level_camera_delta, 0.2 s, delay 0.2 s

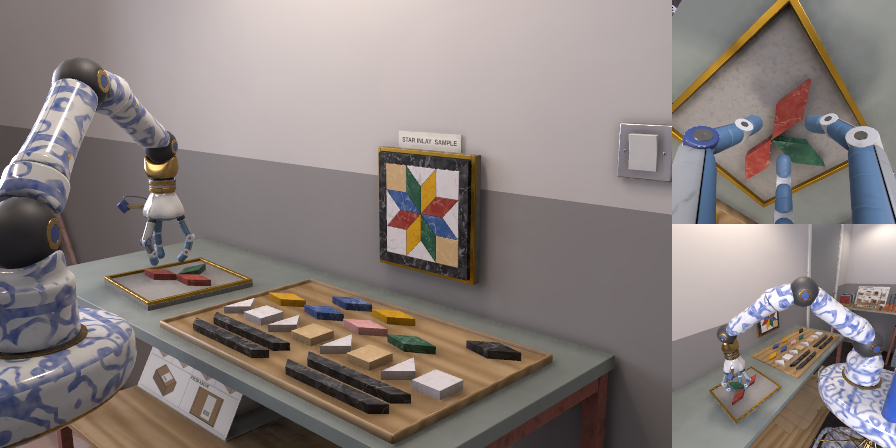R -400 425 1616, -3 100 -1, 49 2 87, 53, tips 0 -35 147, 30 17 146, -30 17 147. Base. Camera 491, -1 22 98, 100 2 0

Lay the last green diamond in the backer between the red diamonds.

R581495434500503499502t500500500i501500500m499501500 B500500500
